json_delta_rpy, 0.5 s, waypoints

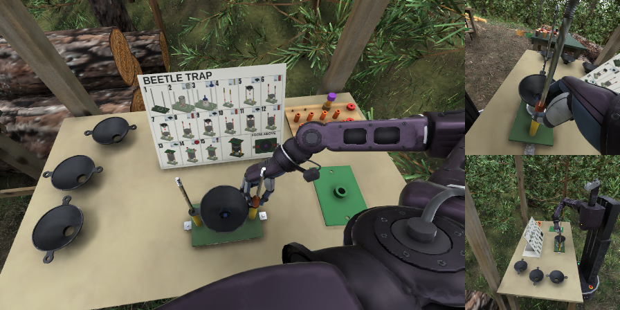R 271 -151 139, -41 25 -87, 50 87 1, 11, tips 13 25 104, 20 49 105, 5 50 105, -9 36 47, -19 36 43. Base. Camera 115 -29 634, 51 -20 -84, -37 -93 0

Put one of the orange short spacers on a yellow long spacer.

{"arm": {"position": {"x": -0.4, "y": 0.2, "z": -0.9}, "rotation": {"roll": 0.1, "pitch": 0.7, "yaw": -0.6}, "grip": 0.53, "thumb": {"thumb_x": -0.1, "thumb_y": -15.2, "thumb_z": 0.2}, "index": {"index_x": 0.0, "index_y": 18.0, "index_z": -0.1}, "middle": {"middle_x": 0.0, "middle_y": 17.5, "middle_z": 0.1}, "ring": {"ring_x": 0.0, "ring_y": -2.0, "ring_z": 3.5}, "little": {"little_x": 0.5, "little_y": -1.5, "little_z": 2.0}}, "base": {"forward": 0.2, "left": -0.4, "turn_left": 0.0}}
